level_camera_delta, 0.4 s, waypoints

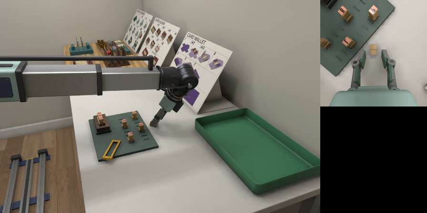R -17 528 877, -45 86 23, 44 -1 90, 42. Base. Camera 1367, -1 47 88, 100 2 0

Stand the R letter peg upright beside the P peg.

R500518500499500500467 B500500500
